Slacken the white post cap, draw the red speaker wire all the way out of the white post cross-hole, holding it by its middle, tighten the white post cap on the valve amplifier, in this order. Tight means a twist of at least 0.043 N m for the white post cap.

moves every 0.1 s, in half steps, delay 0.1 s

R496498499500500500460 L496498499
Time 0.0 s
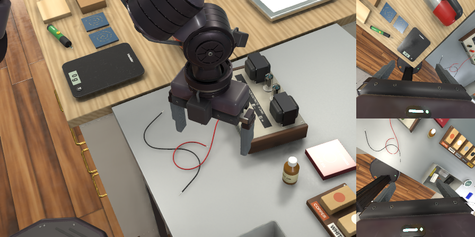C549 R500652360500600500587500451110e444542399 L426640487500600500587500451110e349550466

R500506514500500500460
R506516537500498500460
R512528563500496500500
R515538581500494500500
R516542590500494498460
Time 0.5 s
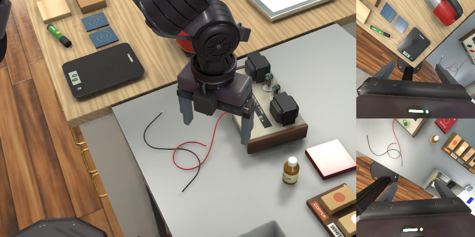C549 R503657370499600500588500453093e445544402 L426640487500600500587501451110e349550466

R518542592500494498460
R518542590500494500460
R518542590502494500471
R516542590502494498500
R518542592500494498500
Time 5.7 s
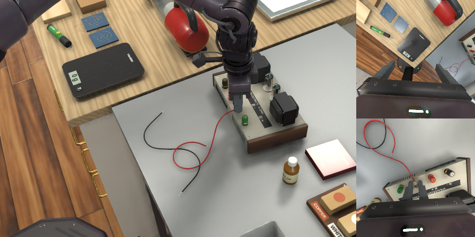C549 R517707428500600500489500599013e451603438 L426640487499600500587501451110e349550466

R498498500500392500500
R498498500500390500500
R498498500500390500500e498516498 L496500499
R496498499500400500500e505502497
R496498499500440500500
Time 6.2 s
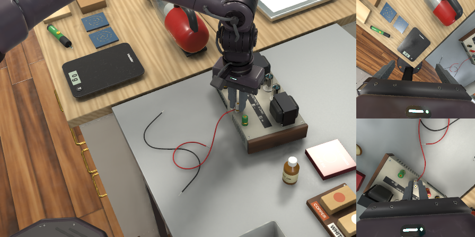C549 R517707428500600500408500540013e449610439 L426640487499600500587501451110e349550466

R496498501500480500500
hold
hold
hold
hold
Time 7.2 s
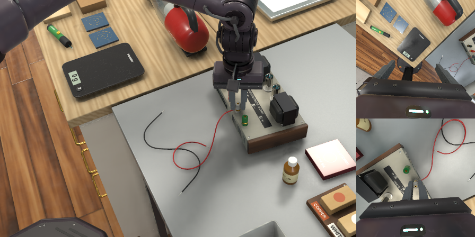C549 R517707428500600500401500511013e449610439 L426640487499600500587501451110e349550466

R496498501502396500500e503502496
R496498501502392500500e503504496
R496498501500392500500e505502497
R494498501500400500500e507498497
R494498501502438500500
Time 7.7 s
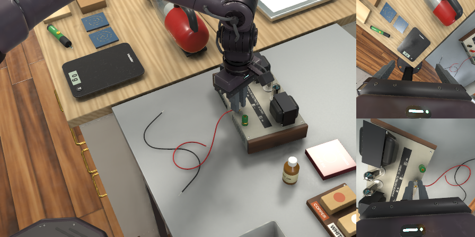C549 R517706428500600499433500426013e449609439 L426640487499600500587501451110e349550466

hold
hold
R494498501500500500500
R494498501500500500515
hold
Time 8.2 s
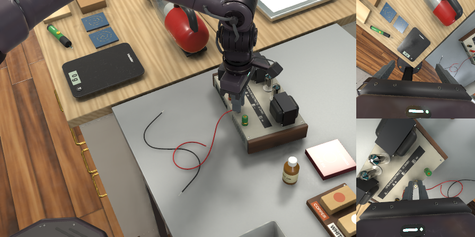C549 R517706428500600499456500410013e449609439 L426640487499600500587501451110e349550466

hold
hold
hold
R496498497
R498496498
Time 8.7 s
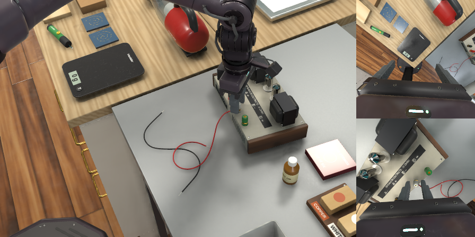C549 R517706429500600500456500410028e449609439 L426640487500600500587500451110e349550466

R498480498500498500500
R495462495500494500500e504470501
R482454483500490500500e497450506
R465458468500488500500e487450508
R447480449500488500500e478476513
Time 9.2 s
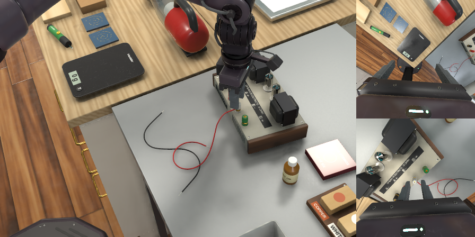C549 R516700427500600500460500408028e448603440 L427640487499600500587501451110e349550466

R437504437500488500500
R434516431500488500500
R434516431500488500500
R432516432500488502500
R432516432500488502500e491516505
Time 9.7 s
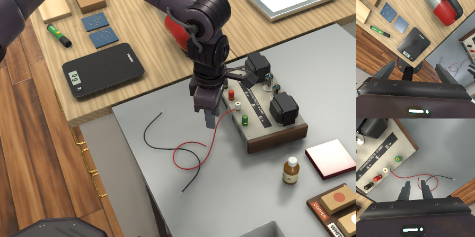C549 R500701411501600500471501404028e440602444 L426640487499600500587501451110e349550466

R437528435500488500500
R444540443498488500500
R462546462498488500500
R481546481500490500500
R491534493500492500500
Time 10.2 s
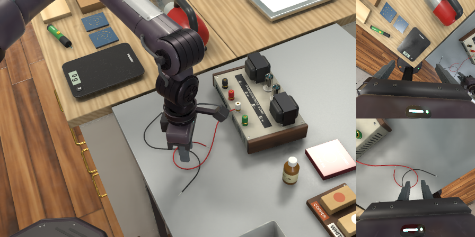C549 R484710395500600500483500402028e439610445 L426640487500600500587501451110e349550466

R496520499500494500500
R498506500
R496500497
hold
hold
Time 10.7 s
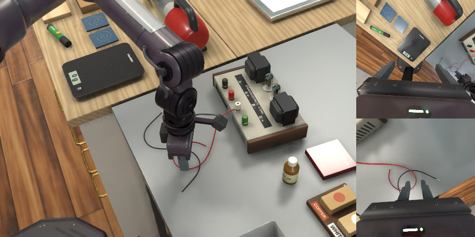C549 R484715395500600500487500401028e439614444 L426640487499600500587501451110e349550466

hold
hold
R498498500
R498498502
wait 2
R498500500
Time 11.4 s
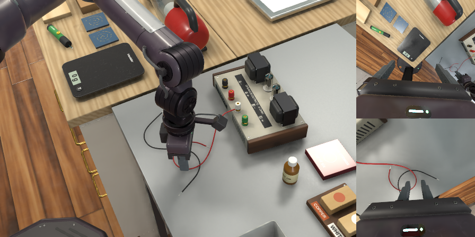C549 R484715395500600500487500401028e439614444 L426640487499600500587501451110e349550466

hold
hold
R501514496500498500492
R501530496500496500500
R498530498
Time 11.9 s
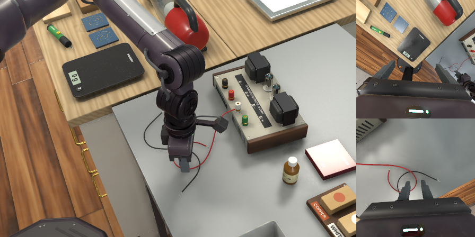C549 R484718394500600500488500401028e440615444 L426640487500600500587500451110e349550466

R498520498
R498510498
hold
R496498499500500500480
hold
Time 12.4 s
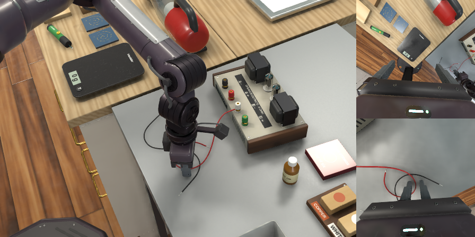C549 R484722394500600500489500401013e440619443 L426640487500600500587501451110e349550466

R498500500
hold
hold
hold
R495484495
R489470490
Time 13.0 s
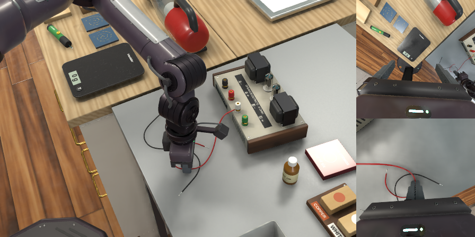C549 R484722394500600500489500401001e440619443 L426640487500600500587501451110e349550466

R482464487e497478506
R477466482
R472474475
R468484471
R468492471
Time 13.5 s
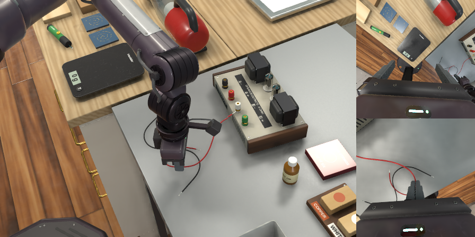C549 R479714390500600500489500401001e439615444 L426640487500600500587501451110e349550466

R472500475
R480518485
R489534492
R497534495
R496526497
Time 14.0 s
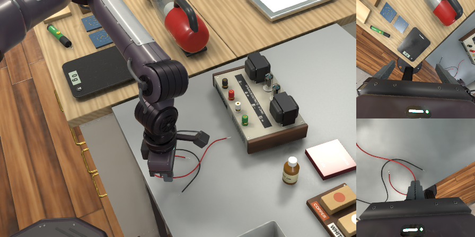C549 R474718385500600500489500401001e440619443 L426640487499600500587501451110e349550466

R496514497
hold
hold
hold
hold
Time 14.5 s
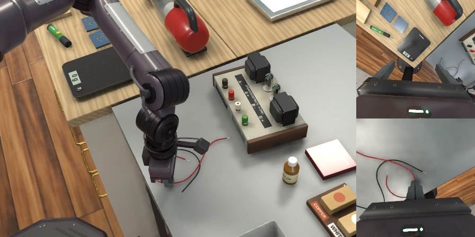C549 R473722385500600500489500401001e440621442 L426640487500600500587501451110e349550466

hold
R498498500500500500513
hold
hold
hold
hold
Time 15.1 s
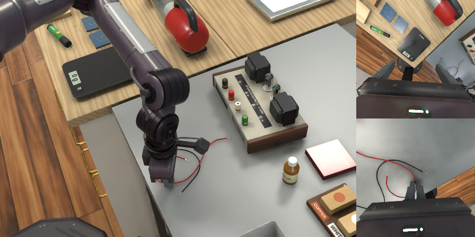C549 R473722385500600500489500401012e440621442 L426640487499600500587501451110e349550466

hold
R498488500500500498514
R500464502
R508442511e501458508
R528432531e498446510
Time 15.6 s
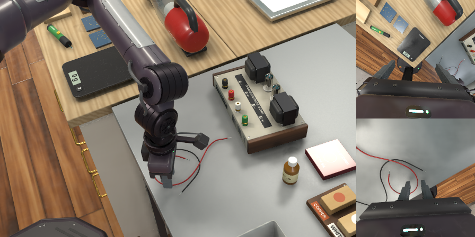C549 R474717385500600500489500401028e439619443 L426640487499600500587501451110e349550466

R547438550e501430508
R559452562e504434503
R566462567e504454499
R566464567500498500500e505470497
R566464569e509476493
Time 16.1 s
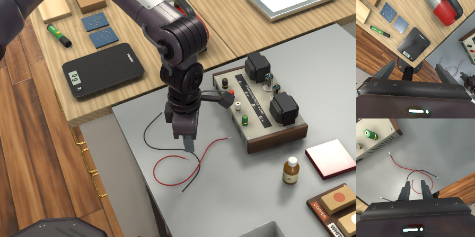C549 R490703401500600500489500401028e439603445 L426641487499600500587501451110e349550466

R564466569e513478492
R566470569e522482487
R566482571e529492484
R562494567e536500479
R552502555
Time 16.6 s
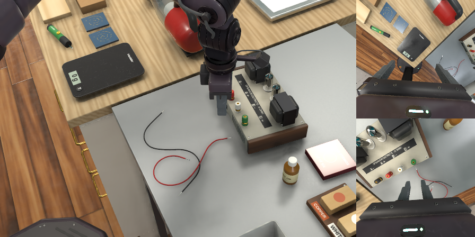C549 R509696420500600500490500401028e444597442 L426640487500600500587500451110e349550466

R536504538
R521502524
R508500511500498500500
R501498506
hold
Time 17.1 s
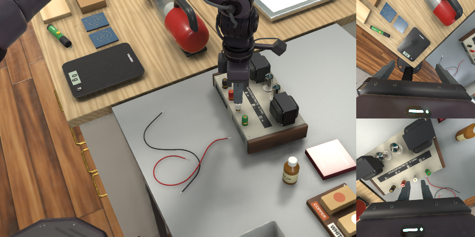C549 R517697428500600499490499400028e449598439 L426640487500600500587501451110e349550466

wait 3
R496498497
hold
R496498497
hold
hold
R496520499
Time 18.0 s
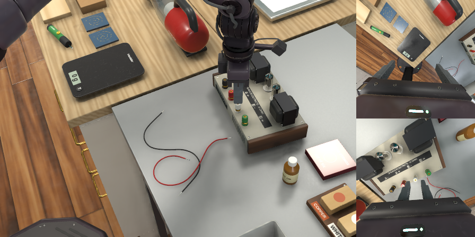C549 R517697428500600499490499400028e450598439 L426640487499600500587501451110e349550466

R496540499
R496540499
R496530499
R496516499
hold
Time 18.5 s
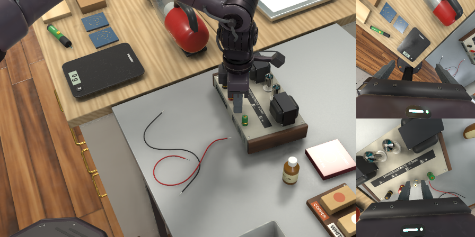C549 R517706428499600499490499400028e451604438 L427640487499600500587501451110e349550466

hold
R496496499500500498480
hold
hold
hold
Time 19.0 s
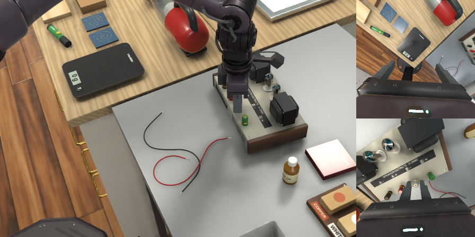C549 R517706428500600500490500400015e450604438 L426640487500600500587501451110e349550466

hold
hold
R498498498500508500494
R498498498500546500500
R498498498500586500500e518470487
R498498498500604500500
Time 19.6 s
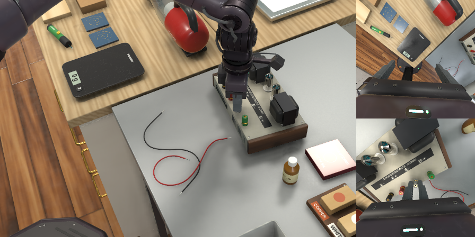C549 R517706428500600500475500403013e451603438 L426640487500600500587500451110e349550466

R496498497500608500500
R496498497500608498500
R496498497500608498500
R496498497500608500500
R496498497500608500500e510492489
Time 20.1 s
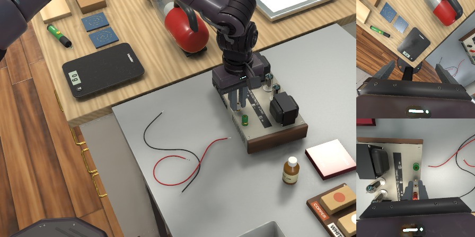C549 R517706428500600500404500471013e455594434 L426640487499600500587501451110e349550466

R496498497500608500500e505504497
R496498497500608500500e502504498
R494498497498608500500e502502498
R494498497498608500500e502502498
R494498497500608500500e502508500
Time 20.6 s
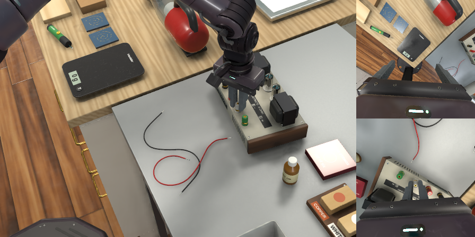C549 R517706428500600500427500568013e456591432 L426640487499600500587501451110e349550466

R494498497500608500500e502510500
R494498497498608500500e505504497
R494498497500608502500e507506495
R494498499500608502500e507504495
R494498499500608502500e505504497
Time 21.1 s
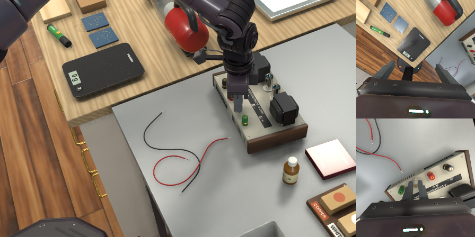C549 R517706428500600501522499598013e456591432 L426640487499600500587501451110e349550466

R494498499500608500500e502510500
R494498499500608500500e505504497
R496498497500610500500e509498491
R496498497500602500500
R496498497500562500500
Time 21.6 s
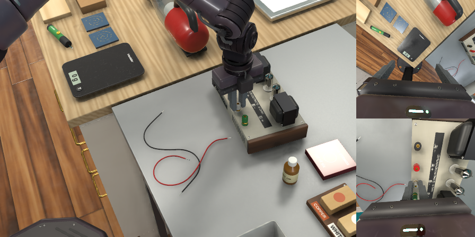C549 R517706428500600500595500530014e456590432 L426640487499600500587500451110e349550466

R496496499500522502500
hold
hold
hold
hold
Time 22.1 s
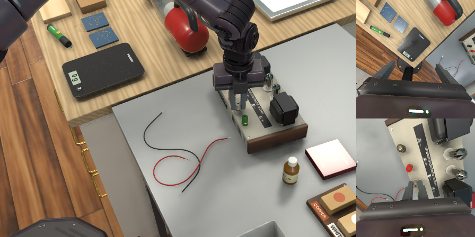C549 R517706428500600500600500503013e457589430 L427640487499600500587501451110e349550466

hold
hold
hold
R496496501500500500515
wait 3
R496496499
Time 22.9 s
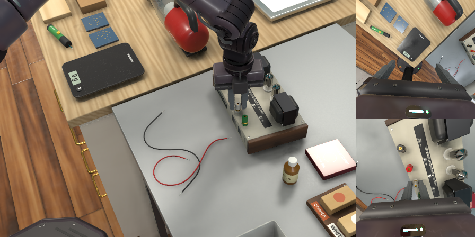C549 R517706428500600500600500503024e457589431 L426640487499600500587501451110e349550466

hold
R496488497
R496472497
R494452497500500498540
R490436498500500498540
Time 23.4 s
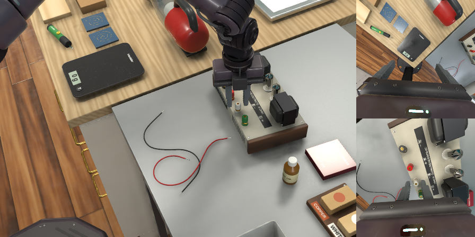C549 R517702428500600500600500503028e456586431 L427640487499600500587501451110e349550466

R483428495500500500540
R475426492500500502540
R471434491500500500540
R469448491500500500540
R477466492500500500540
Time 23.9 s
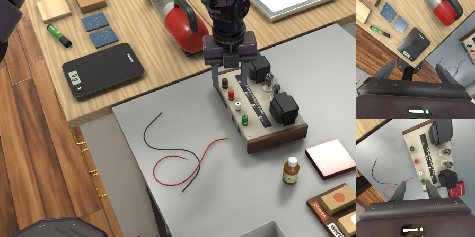C549 R512684427500600500600500503060e448573432 L426640487499600500587501451110e349550466

R489484494500500500540
R496496497500500502529
hold
hold
hold
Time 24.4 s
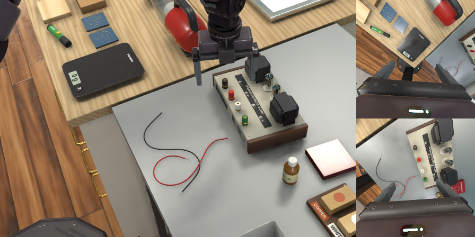C549 R510681426500600500600500503110e446570432 L427640487499600500587501451110e349550466

hold
hold
hold
hold
hold
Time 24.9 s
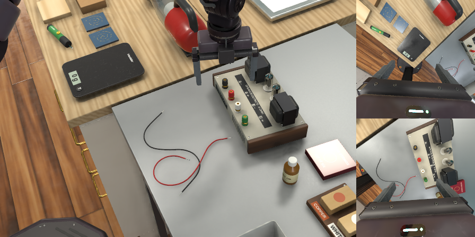C549 R510681426500600500600500503110e445570432 L426640487500600500587500451110e349550466

hold
hold
hold
hold
hold
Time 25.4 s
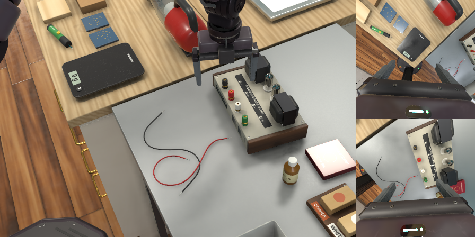C549 R510681426500600500600500503110e446570432 L426640487499600500587501451110e349550466

done
